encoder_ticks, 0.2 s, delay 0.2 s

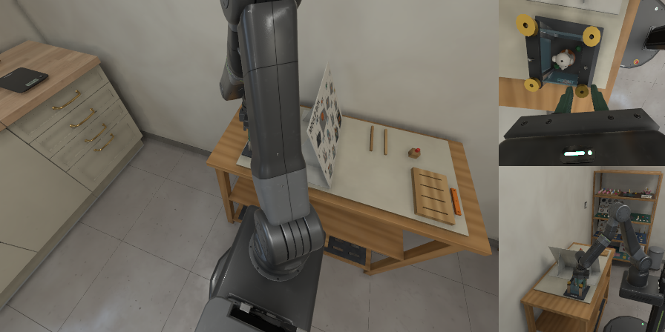R joints -39 38 101 0 42 117, 433 218 124, 0 0 -100, -98 -22 0, 34. Torso joints 498. Base. Camera -102 27 728, 53 20 -82, 35 -94 0
1604,2477,3192,2045,2523,3376,34,498,0,0,2048

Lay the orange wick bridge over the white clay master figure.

1606,2452,3186,2045,2554,3375,34,498,0,0,2048
